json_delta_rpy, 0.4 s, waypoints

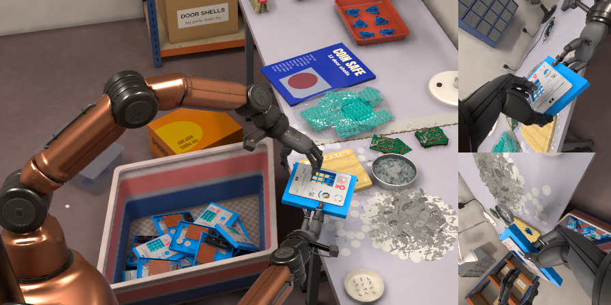R 688 130 130, 50 78 37, 20 31 -93, 0, tips 13 33 104, 17 43 105, 4 47 105, -11 42 102. L 663 229 167, 10 -4 -99, -87 48 -10, 55, tips 12 -5 104, 18 -73 106, 3 -73 105, -11 -74 102. Camera 283 -954 1419, 12 71 -70, 98 -19 -2

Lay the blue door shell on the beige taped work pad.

{"right": {"position": {"x": 0.0, "y": 0.0, "z": 0.1}, "rotation": {"roll": 0.1, "pitch": 0.0, "yaw": 0.0}, "thumb": {"thumb_x": 2.7, "thumb_y": 31.5, "thumb_z": -18.8}, "index": {"index_x": -1.6, "index_y": -17.5, "index_z": -9.5}, "middle": {"middle_x": -0.2, "middle_y": -10.7, "middle_z": -5.5}, "ring": {"ring_x": 0.8, "ring_y": -3.5, "ring_z": -1.6}}, "left": {"position": {"x": 1.5, "y": 1.6, "z": -28.3}, "rotation": {"roll": -0.1, "pitch": -0.7, "yaw": -0.8}, "thumb": {"thumb_x": 0.1, "thumb_y": 0.3, "thumb_z": 0.0}, "index": {"index_x": 0.0, "index_y": -0.2, "index_z": 0.0}, "middle": {"middle_x": 0.0, "middle_y": -0.1, "middle_z": 0.0}, "ring": {"ring_x": 0.1, "ring_y": -0.5, "ring_z": -0.1}}}
